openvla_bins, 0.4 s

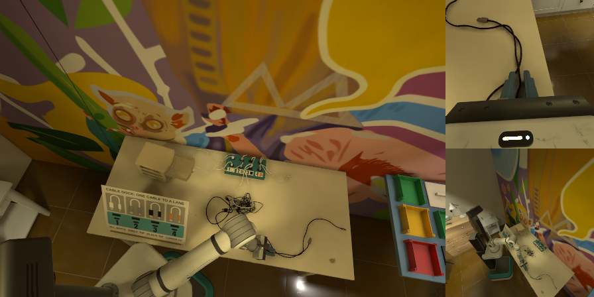R 255 535 1362, 73 45 51, -18 85 -49, 14. Base. Camera 2194, 6 -48 -87

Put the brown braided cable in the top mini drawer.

128 130 132 128 128 128 33 128 128 128
